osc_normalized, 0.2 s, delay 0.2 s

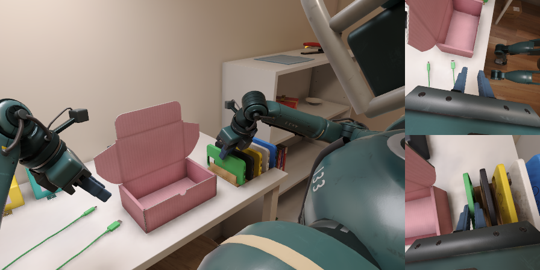R 529 -188 82, 49 1 -87, 0 -100 -1, 11. L 476 210 166, -1 -54 -84, -100 1 1, 24. Base. Camera 4 331 485, 70 -58 -42, -64 -77 -2

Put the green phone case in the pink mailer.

[-0.054, 0.004, 0.245, 0.000, 0.000, 0.000, 0.86, 0.000, 0.000, 0.000, 0.000, 0.000, 0.000, 0.56, 0.000, 0.000, 0.000]
